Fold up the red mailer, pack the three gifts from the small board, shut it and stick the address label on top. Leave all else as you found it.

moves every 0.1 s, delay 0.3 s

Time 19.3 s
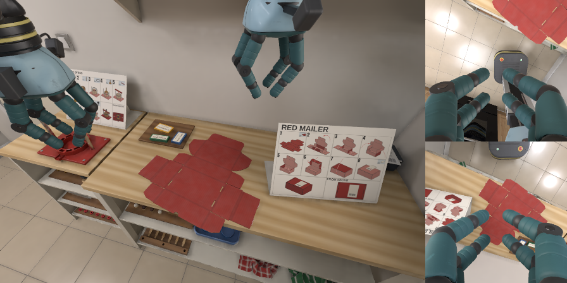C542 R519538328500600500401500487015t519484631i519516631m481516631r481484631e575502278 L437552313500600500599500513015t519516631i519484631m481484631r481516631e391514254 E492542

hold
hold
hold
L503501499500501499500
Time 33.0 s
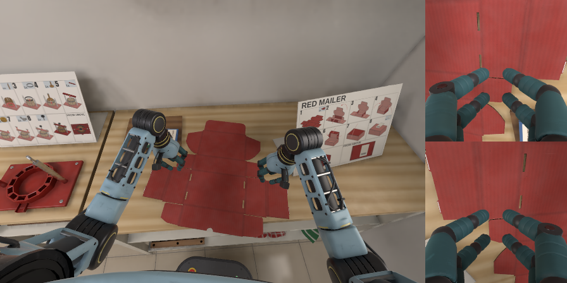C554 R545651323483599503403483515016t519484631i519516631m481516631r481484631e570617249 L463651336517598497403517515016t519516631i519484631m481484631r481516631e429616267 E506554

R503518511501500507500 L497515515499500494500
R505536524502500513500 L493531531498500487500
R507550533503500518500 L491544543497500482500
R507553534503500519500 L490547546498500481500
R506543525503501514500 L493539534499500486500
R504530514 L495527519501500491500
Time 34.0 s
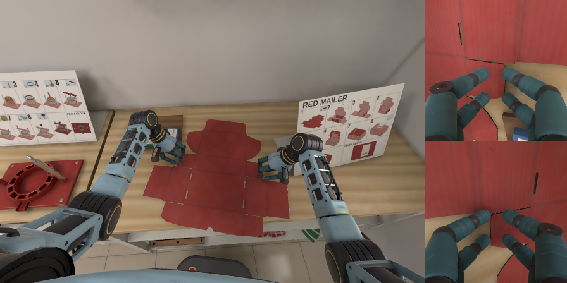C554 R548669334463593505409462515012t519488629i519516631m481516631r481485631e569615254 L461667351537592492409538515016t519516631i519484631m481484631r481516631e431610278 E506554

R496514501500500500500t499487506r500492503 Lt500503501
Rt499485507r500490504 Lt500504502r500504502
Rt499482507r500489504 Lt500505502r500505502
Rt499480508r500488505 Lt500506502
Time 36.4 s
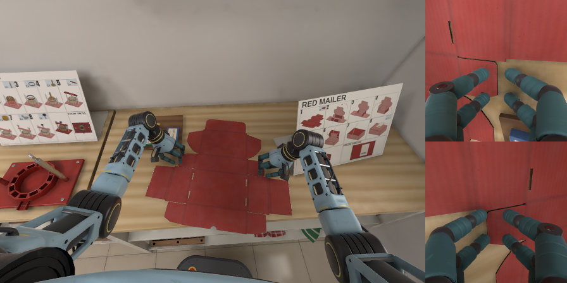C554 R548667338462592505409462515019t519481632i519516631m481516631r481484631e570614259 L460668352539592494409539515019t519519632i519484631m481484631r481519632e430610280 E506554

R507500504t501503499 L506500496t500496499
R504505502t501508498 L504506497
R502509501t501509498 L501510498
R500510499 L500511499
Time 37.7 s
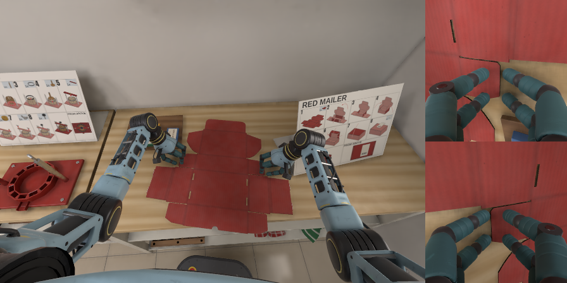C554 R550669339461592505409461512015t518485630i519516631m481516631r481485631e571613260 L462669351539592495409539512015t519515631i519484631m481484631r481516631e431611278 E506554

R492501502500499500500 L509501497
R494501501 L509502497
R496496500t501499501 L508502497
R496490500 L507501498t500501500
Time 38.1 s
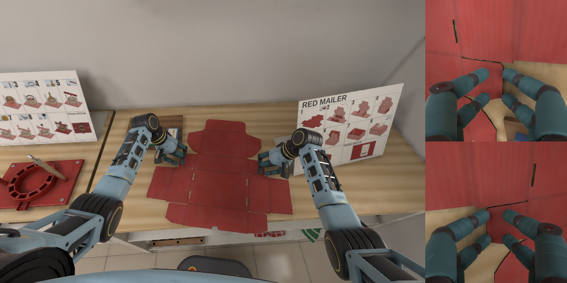C554 R548669340461592505409461512015t518484631i519516631m481516631r481485631e570612261 L463669351538592495409539512015t519515631i519484631m481484631r481516631e431611278 E506554

R494480500500500502500e496501500 L506497498
R490470501501500504500 L505491498
R481464501501500506500t500504499r500503499 L507480497499500497500t500499500r500498500
R473464502501500507500t499505498r500504498 L511469497499500495500t500496499i500504499m500504499r500494499
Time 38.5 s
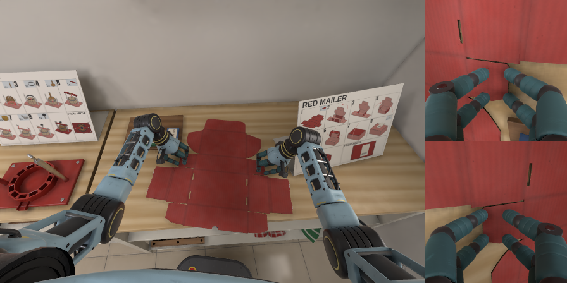C554 R547668340462592505408461511018t519481632i519516631m481516631r481481632e569612261 L465668351538592496408538512017t519517631i519484631m481484631r481518631e432611278 E506554

R475474501t499506498r500505498 L520463496499500493500t500492497i500509497m500509497r500488496
R481486500t499508498r500506498 L527465495499500493500e513500501
Rt500505498i500498499m500498499 L526476496499500494500
Rt500506498i500491497m500491497r500508497 L520488497
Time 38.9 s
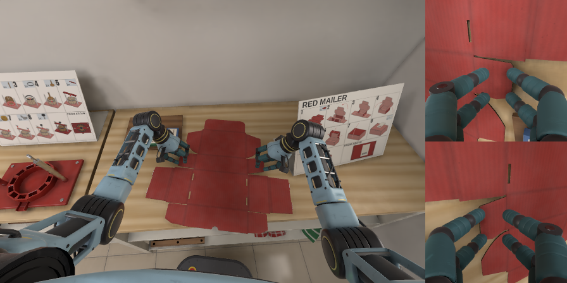C554 R543658340458591506410458511021t519479633i519516631m481516631r481480632e568613261 L466664350539592495409539511020t519521632i519484631m481484631r481521632e432611277 E506554

R498503500500500502500t500499501i500501500m500501500r500499501 Lt500496499i500502499m500502499r500492498
Rt500497502i500503501m500503501r500497502 Lt500498500i500503499m500503499r500494499
Rt500495503r500495503 Lt500501501i500501500m500500499r500498500
Rr500496502 Lt500503502i500497501m500497501r500502501
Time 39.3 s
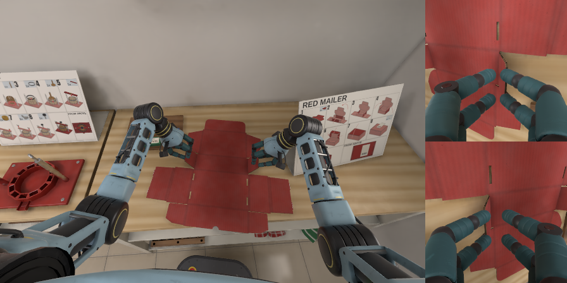C554 R540654341456590505411456511010t518487629i519513630m481513630r481487629e567612262 L472655350544590495411544511003t518511628i519492628m481492628r481512628e435612278 E506554

Rt500496502r500496502 Lt500505503i500495502m500496502r500504502
Li500495502m500496502
Lt500505502i500496501m500496501r500505502
Lt500505502i500497501m500497501
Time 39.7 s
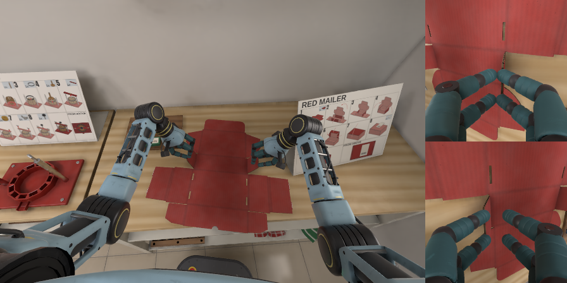C554 R539654341455589505411455511015t518485631i519516631m481516631r481485631e566612262 L473654350545589495411545510000t518508628i519493628m481492628r481508628e435612278 E506554

Lm500497501
Li500498501r500504502
Rt501500500r500499500
Rr500501500
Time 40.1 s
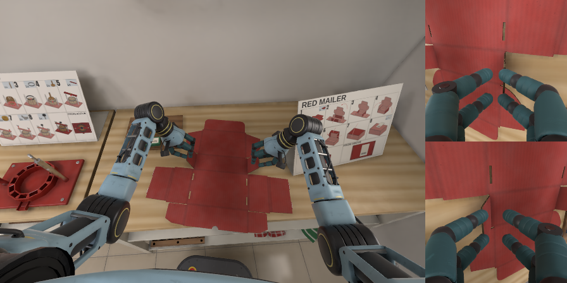C554 R539654342455589505411455511017t518483632i519516631m481516631r481483632e566612263 L473654350545589494411545511007t518511629i519488630m481488630r481510629e435612278 E506554

Rt500499500i500501500m500501500r500499500 Li500499500m500499500
R504505499500500497500t500492500i500507500m500507500r500492500 L495505500500500503500t500504501i500498500m500498500r500504501
R514507497499500492500t500491500r500491500 L484507501501500508500t500507501i500495500m500495500r500508501
R523515496499500490500t500492500r500492500 L476515502501500511500t500510502i500492501m500492501r500510502
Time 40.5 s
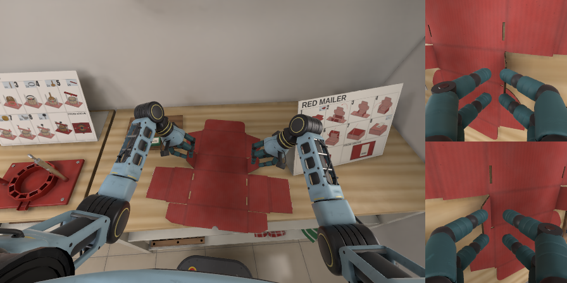C554 R540654342456589505411455511017t519483631i519516631m481516631r481483631e566612263 L473654350545589495411545511009t518512629i519486631m481486631r481511629e435612278 E506554

R528523496499500491500t500498500r500497500 L472524502501500510500t500508501i500493500r500509501
R524531495499500494500t500502500r500501500 L476530500m500495500
R515535496r500503500 L485535499
R497530499500500498500t500502500 L503530498
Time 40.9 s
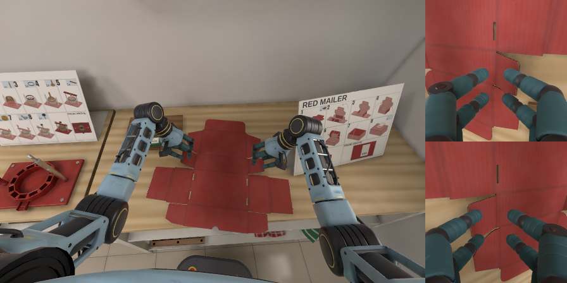C554 R543656341461592505409461511031t519474631i519522631m481522631r481475632e568612261 L470656350539592495409540511020t518518631i519482631m481482631r481518630e434611277 E506554

R476519502 L523520497501500501500
R466502503501500501500 L533502496501500498500
R468485502501500505500 L532485495500500495500
R471475502502500509500 L529475495500500491500
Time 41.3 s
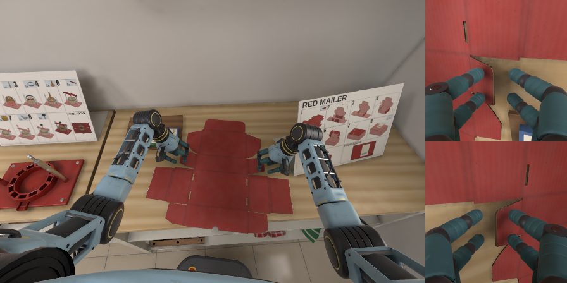C554 R548666340465594504407465511030t519476631i519523631m481523631r481476631e569612261 L464666350535594495407535511029t518523631i519477631m481477631r481523631e432611277 E506554

R471473502502500511500 L529473495499500490500
R468479503501500511500 L532479495499500489500
R466488503501500511500 L535488495499500489500
R465499503501500508500r500501499 L535498495499500491500
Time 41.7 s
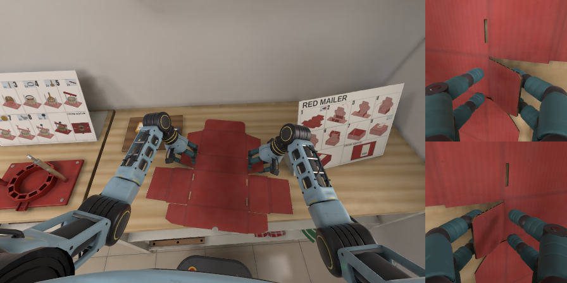C554 R539664341462593504408462511030t519476631i519523631m481523631r481477632e566612262 L474664349538592495408538511030t518523631i519477631m481477631r481523631e436612276 E506554

R466508503t500501499e481500504 L533508495
R471515502e482499505 L529515496r500498500
R477519501t500502500 L522520496
R485517500500500501500r500501500 L515517497
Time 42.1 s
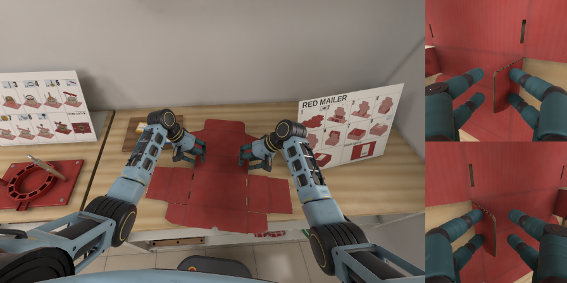C554 R529660342452588506413452510031t519476631i519523631m481523631r481476632e562613262 L484660348548588494413548510030t518524631i519477631m481477631r481524631e439612276 E506554

Rr500501500
L504505498
R499502499t500499500 Lr500501500
R500488499500500497500r500499500 L499488499500500503500
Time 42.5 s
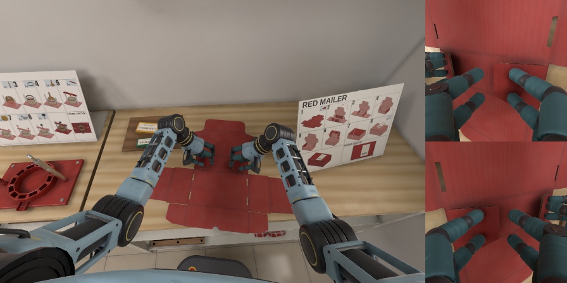C554 R521664343451587506414450510029t519477631i519523631m481523631r481477631e557612264 L492664347550587494414550510030t518523631i519477631m481477631r481523631e443612277 E506554

R502466499499500493500 L497466499501500507500e503499502
R513450497499500488500 L486450500502500512500
R529447492498500484500 L471446499502500516500
R542458480498500484500 L455458490502500516500
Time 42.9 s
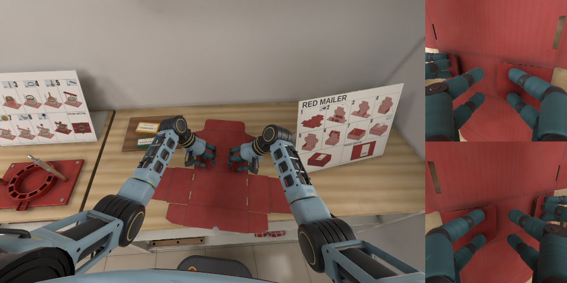C554 R520665343451587506414450510029t519478631i519523631m481523631r481477631e557612264 L493665347549587494414550510029t518523631i519477631m481477631r481523631e444612277 E506554

R548475466498500488500 L446475478501500512500
R547491453 L443491465
R542501442e525517449 L445501454
R533509435e521517440 L452509444
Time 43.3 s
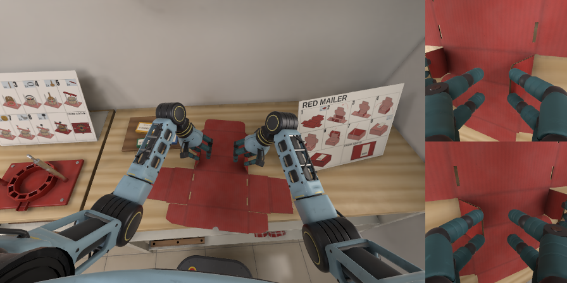C554 R526651341463593505408463511030t519477631i519523631m481523631r481477631e560612264 L486651347537593496408537511029t518523631i519477631m481477631r481523631e442612277 E506554

R524514430499500500500e516514433 L462514437499501500500
R515518428499500501500e513509429 L469518433e477510434
R509520427e510503426 L475520431498501499500e481505430
R506522427499499502500e508497425 L478522430498500498500
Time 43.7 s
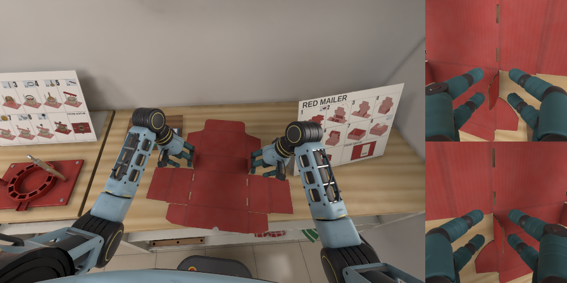C554 R540649326468595505406468511030t519477631i519523631m481523631r481477631e568617250 L469649335532595497406532511029t518523631i519477631m481477631r481523631e431617265 E506554

R504522427e507491424 L479522430
R503518440e505489438 L483518442499500499500
R502511461500500501500 L489511462
R501505481
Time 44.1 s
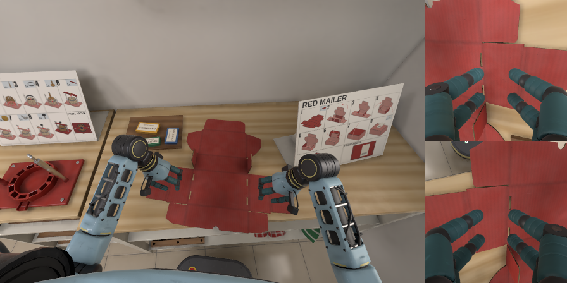C554 R543655305467594505406467512030t519477631i519523631m481523631r481477631e571619228 L461655315533594497406533512029t518523631i519477631m481477631r481523631e424619244 E506554

hold
hold
hold
R500502499t500501500i500499500m500499500 L500502499500500499500t500499500i500501500m500501500
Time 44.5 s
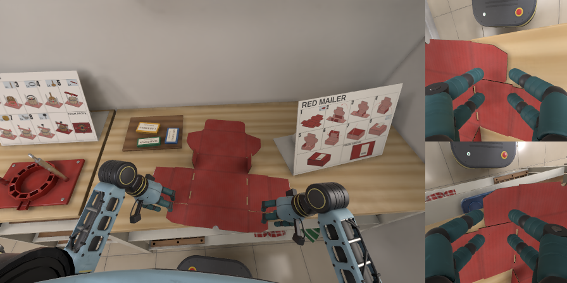C554 R544660291466594505407466511030t519477631i519523631m481523631r481477631e572616213 L456660302534594496407534511029t518523631i519477631m481477631r481523631e421617230 E506554

R501513499500499503500t500505500i500495500m500495500r500504500 L500513497500499497500t500495500i500505500m500504500r500496500
R503525500500498505500 L499525496499499495500
R503527500500499505500t500505500i500495500m500495500r500504500 L499527497499499495500t500495500i500505500m500504500r500496500
R501521500t500503500r500504500 L500521498m500504500r500496500
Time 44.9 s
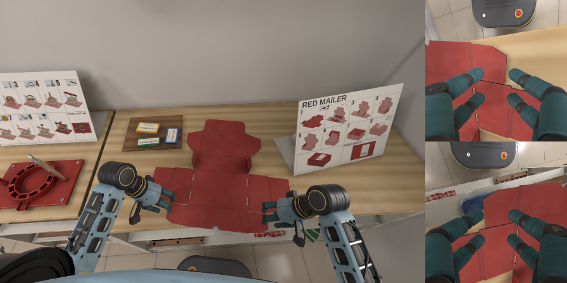C554 R544660290466594505407466511029t519477631i519523631m481523631r481477631e572616212 L456660301534594496407534511029t518523631i519477631m481477631r481523631e421617229 E506554

R500513500t500502499i500497499m500497499 L501513498t500498499i500504499m500504499r500496499
R498508500t500508498i500488496m500488496r500511497 L502508498t500491497i500515495m500515495r500485495
R496505499t500502499i500496499m500496499r500503499 L504505498t500497499i500504499m500504499r500496499
R493502500t500506498i500491497m500491497r500509497 L507503499t500493498i500511496m500511496r500490496
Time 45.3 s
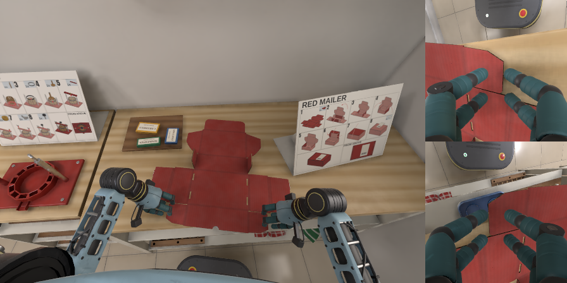C554 R545667290462592504408461510018t519483631i519517631m481517631r481481631e573616212 L456667300538592495408539510018t518517631i519483631m481482631r481519631e421617228 E506554

R491501500t500496501i500505502m500505502r500497502 L509501499t500505502i500493503m500494503r500506503
R491500501i500506502m500506502r500496502 L509500499
R492500500t500495502r500495502 L508499499
R493500500 L506500499t500503501i500496501r500505502
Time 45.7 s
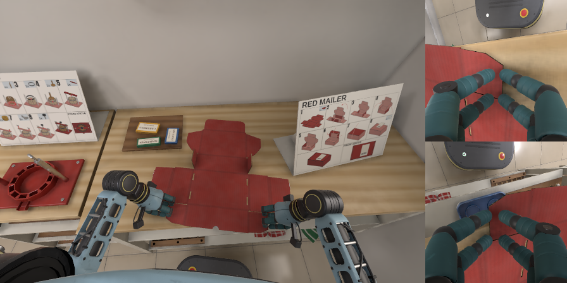C554 R544669290461592504408461510006t519488629i519510629m481510629r481488629e572616212 L457669300539592495408539510003t518511629i519492628m481491628r481510628e421617228 E506554

R494497500t500498501r500498501 L505497499t500502501r500505502
R495491500500499501500t500499501 L504491499500500499500m500499500
R493480500500499503500r500500501e497502500 L506481499500500497500t500499501
R490470501501500505500t500502500r500502500 L510470498500500495500
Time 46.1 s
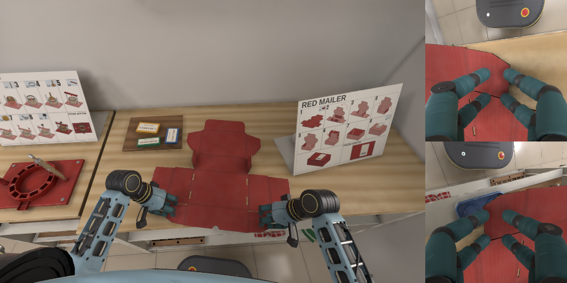C554 R542669291462592504408462510015t519484631i519515631m481515631r481484631e571616213 L459669300538592496408538510016t518517631i519485631m481485631r481514630e422617228 E506554

R481464501501500506500t500503499 L518464497500500494500t500494499r500499500e509503501
R474465502501500507500t500505499r500505499 L526464496499500493500t501492498e513503502
R476474502t500507498r500507498 L524474497t501489497r500499499
R482486501t500507498i500499500m500499500 L518487497t500486496
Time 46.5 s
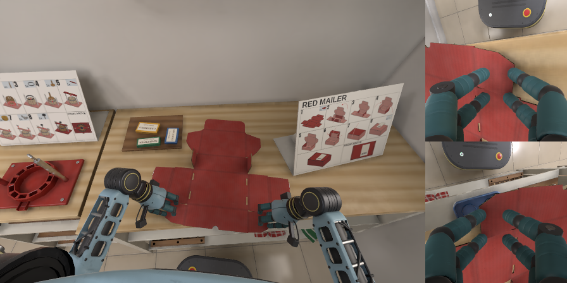C554 R540664291461592504409460510020t519480632i519516631m481516631r481479632e571616212 L460664300540592496409540510022t518523633i519484631m481484631r481518632e422617227 E506554

Rt500508497i500493498m500493498r500511496 L511497498t500486496
Rt500507497i500489496m500489496r500512496 Lt500491498
Rt500506498i500489496m500489496r500511496 L503502499500499498500
Rt500502500i500495498m500495498r500506499 Lr500506503
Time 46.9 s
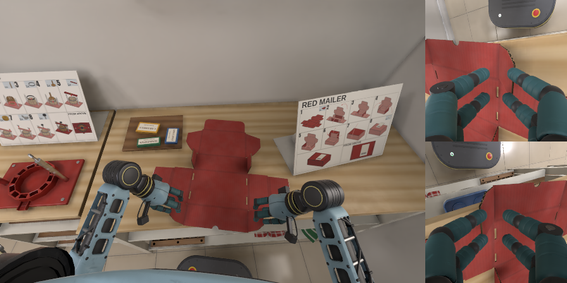C554 R535654292457590505411456509017t519483631i519516631m481516631r481482631e569617215 L466654299543590495411544510018t519518631i519484631m481484631r481516631e425618229 E506554

Rt500499502i500501501m500501501r500500501 Lt501500501r500507503
Rt500491504i500510503m500510503r500491503 Lt500502501r500508503
Rt500490504i500510503m500509503 Lt500505502r500509504
Rt500490504r500492503 L502503499t500506502r500509504
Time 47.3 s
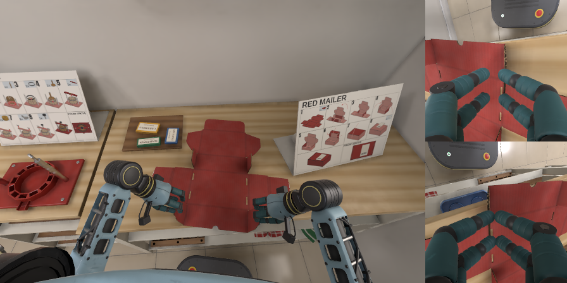C554 R533654292455589505411455509000t519491628i519506628m481506628r481493628e569618214 L467654299545589495411545510009t519510629i519484631m481484631r481511629e425618229 E506554

Rt500492503r500494502 Lt500505501
Rt500494502 Lt500504501r500507503
L502504499t500503500
hold
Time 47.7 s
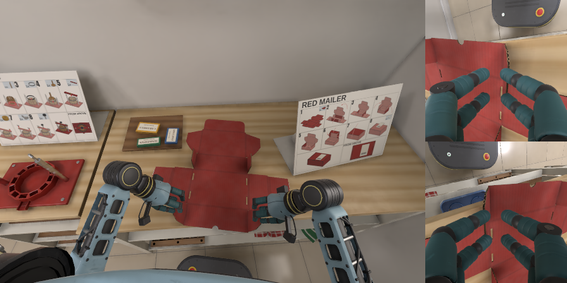C554 R534654292455589505411455509014t518485631i519515630m481515631r481486630e569618215 L467654299545589496411545510013t519513631i519484631m481484631r481515630e425618229 E506554

Rt500499501 Lt500502500
Rt500500501r500501500 Lt499500500r500503502
Rt500501500r500502500 Lt500499500
Rt501500500i500502500m500503500r500501500 Lt500501500i500498500m500498500r500504502
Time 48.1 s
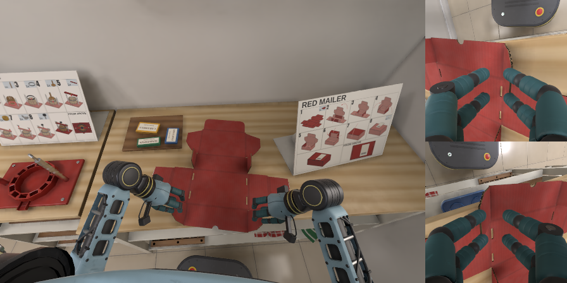C554 R534654292456590505411456509020t518480632i519516631m481516631r481481632e569618215 L467654299545589496411545510016t519517631i519484631m481484631r481518631e425618229 E506554

R504505499500500498500t501494500i500507500m500507500r500494499 L496506500499501503500t500506500i500493500m500493500r500510502
R514507498499500492500m500507500 L486508501500501508500
R523515497499500490500t500494500r500495500 L477516502500501510500r500509501
R529523497499500491500t500499499r500499500 L472523502500500509500r500502500
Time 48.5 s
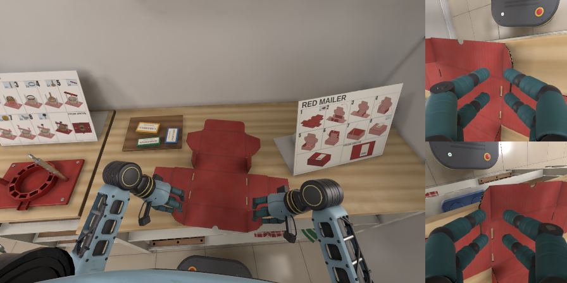C554 R534654292456590505411456509019t518481632i519516631m481516631r481482631e569618215 L467654299545589496411545510017t519517631i519484631m481484631r481519631e425618228 E506554

R524531497499500494500t500502499 L475531501500500506500r500497499
R515536497e502498495 L484536500r500495498e497498496
R497531499t500502500 L503531499
R476520502 L524520497r500497499
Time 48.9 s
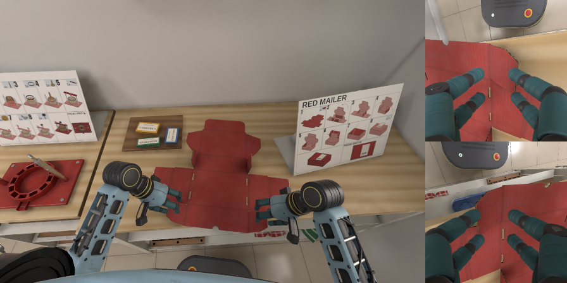C554 R539657291463593504408463510033t519474632i519522631m481523631r481476631e571617214 L462658299537593496408537510029t518523631i519478631m481477631r481529633e422617228 E506554

R466502503501500502500 L534502496500500499500
R467485503501500505500 L533485496500500495500
R471475502502501508500 L529475496500500492500
R471473502502500510500 L528473496500500489500
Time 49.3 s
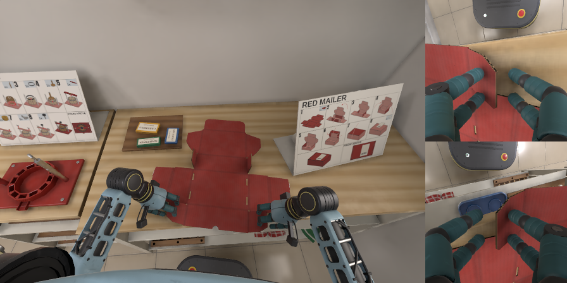C554 R541667291466594503407465510030t519476631i519523631m481523631r481476631e571617213 L460667300535594496407535510029t518523631i519477631m481477631r481524631e422617228 E506554

R468480502501500511500e484503501 L531480496499500489500e516503498
R465488503501500511500 L534488495499500489500
R465499503501500509500t499501500 L535499496499500491500
R467508503r500502500 L534508496
